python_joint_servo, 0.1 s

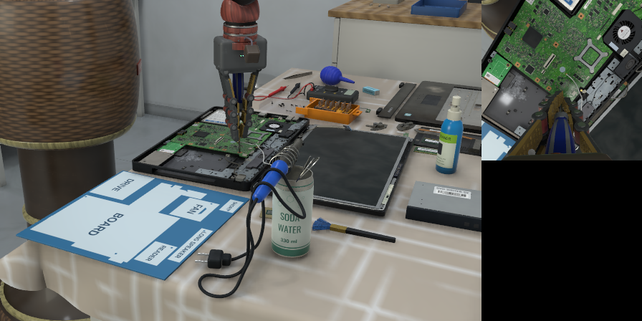R joints 40 30 40 88 -1 22 -145, 440 -340 62, 0 0 -100, 96 28 0, 11. Torso joints 265. Base. Camera 416 -1443 457, 2 92 -39, 100 -2 1
arm.servo_j([0.692, 0.515, 0.704, 1.534, -0.010, 0.385, -2.535])
arm.gripper.move(0.011)
torso.move(0.265)
base.move(0.000, 0.000, 0.000)

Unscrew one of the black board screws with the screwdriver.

arm.servo_j([0.693, 0.517, 0.704, 1.533, -0.003, 0.385, -2.539])
arm.gripper.move(0.001)
